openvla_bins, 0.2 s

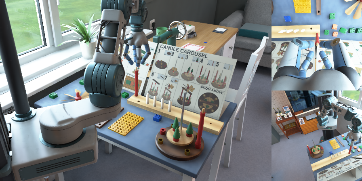R 5 -146 1330, 0 87 49, -18 -48 86, 32, tips 0 -25 157, 25 0 157, 0 26 157, -26 0 157. Base. Camera 757, 0 -87 -50

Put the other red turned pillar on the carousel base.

127 129 130 128 128 128 51 128 128 128 128 128 128 128 128 128 128 128 128 128 128 128
